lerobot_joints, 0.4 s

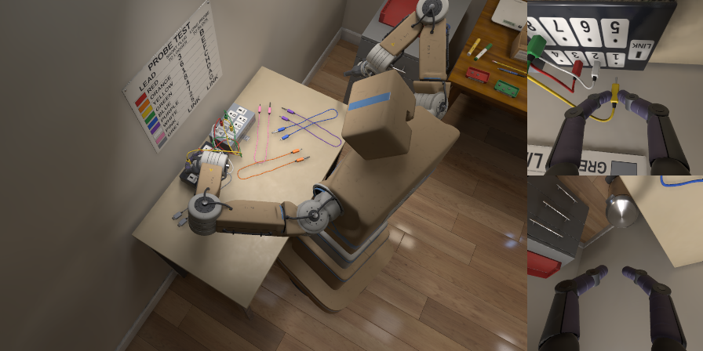R joints 143 34 -146 145 -65 -24 123, 384 -372 157, 53 -27 -80, 45 89 0, 21, tips 0 -19 146, 0 18 146. L joints 107 51 -119 108 -49 -36 67, 547 366 111, 70 12 -71, -27 96 -10, 5, tips 0 11 145, 0 -11 146. Torso joints 452. Base. Camera -151 604 1389, 33 -28 -90, -68 -73 -2
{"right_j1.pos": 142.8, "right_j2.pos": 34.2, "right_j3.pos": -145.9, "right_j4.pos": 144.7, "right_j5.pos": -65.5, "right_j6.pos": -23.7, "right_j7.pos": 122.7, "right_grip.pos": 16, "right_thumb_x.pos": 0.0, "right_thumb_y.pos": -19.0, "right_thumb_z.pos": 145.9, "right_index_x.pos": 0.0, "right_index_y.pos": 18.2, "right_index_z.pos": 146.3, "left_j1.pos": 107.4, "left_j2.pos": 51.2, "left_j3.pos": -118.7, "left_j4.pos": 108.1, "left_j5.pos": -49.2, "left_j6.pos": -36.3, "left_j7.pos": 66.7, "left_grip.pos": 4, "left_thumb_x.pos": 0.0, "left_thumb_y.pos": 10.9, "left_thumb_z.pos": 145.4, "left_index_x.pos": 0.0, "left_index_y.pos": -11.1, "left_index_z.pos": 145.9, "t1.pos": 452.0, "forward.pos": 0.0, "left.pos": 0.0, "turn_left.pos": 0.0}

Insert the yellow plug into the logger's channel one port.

{"right_j1.pos": 142.8, "right_j2.pos": 34.2, "right_j3.pos": -145.9, "right_j4.pos": 144.6, "right_j5.pos": -65.5, "right_j6.pos": -23.7, "right_j7.pos": 122.7, "right_grip.pos": 16, "right_thumb_x.pos": 0.0, "right_thumb_y.pos": -19.7, "right_thumb_z.pos": 146.3, "right_index_x.pos": 0.0, "right_index_y.pos": 18.5, "right_index_z.pos": 146.0, "left_j1.pos": 104.5, "left_j2.pos": 51.0, "left_j3.pos": -119.3, "left_j4.pos": 107.0, "left_j5.pos": -45.8, "left_j6.pos": -38.0, "left_j7.pos": 64.7, "left_grip.pos": 0, "left_thumb_x.pos": 0.0, "left_thumb_y.pos": -1.0, "left_thumb_z.pos": 139.9, "left_index_x.pos": 0.0, "left_index_y.pos": 6.4, "left_index_z.pos": 137.9, "t1.pos": 452.1, "forward.pos": 0.0, "left.pos": -0.1, "turn_left.pos": 0.0}
